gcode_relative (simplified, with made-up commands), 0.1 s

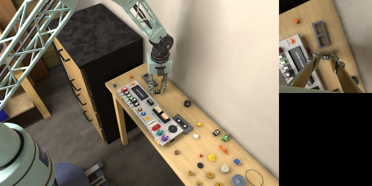R 824 -24 30, -1 0 -100, 88 -47 -1, 41. Base. Camera 331 -625 947, 33 54 -78, 84 -55 -2

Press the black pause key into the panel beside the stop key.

G91 G1 X-0.1 Y-0.2 Z-0.5
